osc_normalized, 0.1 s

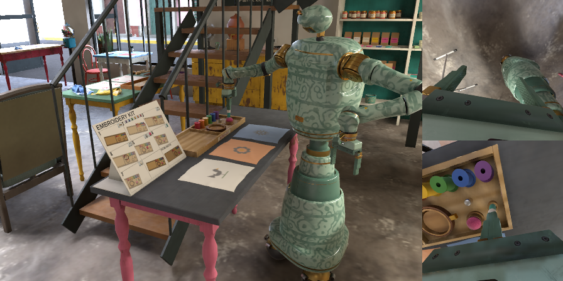R 261 -496 931, 0 -1 -100, -84 -55 1, 0. L 258 403 890, 0 0 -100, 0 -100 0, 110. Base. Camera 1385 1355 1520, -45 -83 -35, -88 48 -2

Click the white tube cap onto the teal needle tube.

[0.000, 0.000, -0.003, 0.000, 0.000, 0.000, 0.99, 0.000, 0.000, 0.000, 0.000, 0.000, 0.000, -1.00, 0.000, 0.000, 0.000]
